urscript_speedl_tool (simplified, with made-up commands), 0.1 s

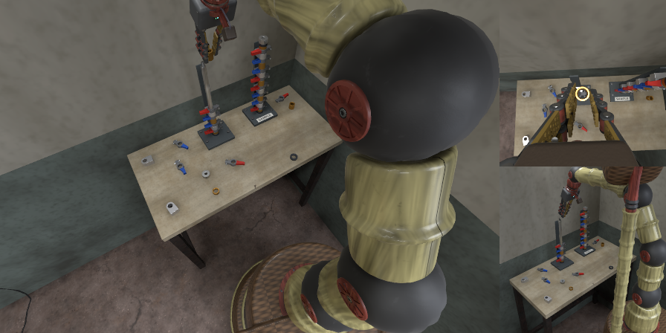R -111 402 627, -21 91 36, 86 0 52, 23. Base. Camera 1502, 0 85 52, 100 0 0

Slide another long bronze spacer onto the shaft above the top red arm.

speedl(in_tool([0.008, -0.027, 0.024, 0.00, 0.00, 0.00]), a=5)
rq_move(230)
set_base([0.000, 0.000, 0.00])
